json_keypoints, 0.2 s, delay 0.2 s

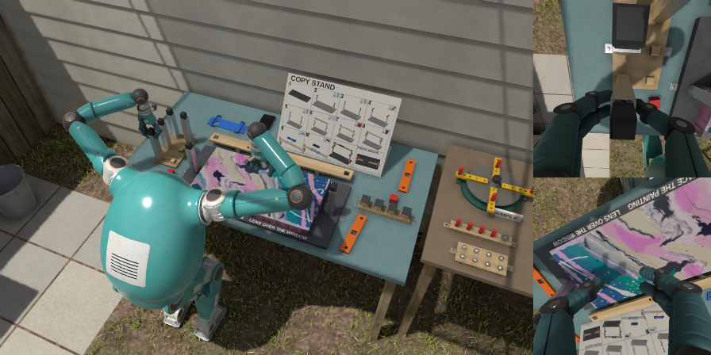R 358 -308 957, 9 -3 -100, 35 94 1, 48, tips 0 -33 145, 12 32 147, -12 32 147. L 443 316 867, 0 0 -100, 0 -100 0, 24, tips 0 22 144, 12 -19 146, -12 -19 146. Base. Camera -768 -876 2346, 59 29 -75, 40 -92 -4
{"right": {"points": [346.9, -304.4, 1076.5, 346.3, -339.4, 956.8, 369.7, -276.0, 957.2], "thumb": [0.0, -32.8, 145.0], "index": [11.5, 31.8, 146.6], "middle": [-11.5, 31.8, 146.6]}, "left": {"points": [443.5, 316.1, 987.2, 443.5, 294.0, 867.2, 443.4, 337.8, 867.2], "thumb": [0.0, 21.7, 144.4], "index": [11.5, -19.3, 146.2], "middle": [-11.5, -19.3, 146.2]}, "base": [0.0, 0.0, 0.000]}

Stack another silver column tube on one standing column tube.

{"right": {"points": [346.8, -304.3, 1076.5, 346.3, -339.4, 956.9, 369.7, -275.9, 957.3], "thumb": [0.0, -32.9, 145.0], "index": [11.5, 31.4, 146.5], "middle": [-11.5, 31.4, 146.5]}, "left": {"points": [428.9, 269.7, 1039.4, 430.8, 255.2, 919.4, 429.6, 284.1, 919.3], "thumb": [0.0, -3.8, 132.6], "index": [11.5, 0.8, 137.8], "middle": [-11.5, 1.6, 138.2]}, "base": [0.0, 0.1, 0.000]}
